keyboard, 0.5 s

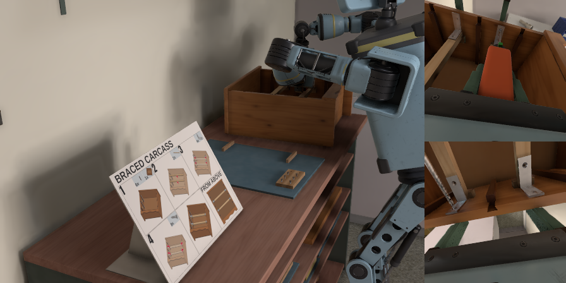R 401 575 2321, 2 100 0, -91 2 40, 110. L 383 575 2120, 35 42 84, 92 1 -39, 42. Base. Camera 750, -1 36 93, 100 2 0

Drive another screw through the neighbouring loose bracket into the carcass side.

R> a1 s1 L> d1 w2 x10
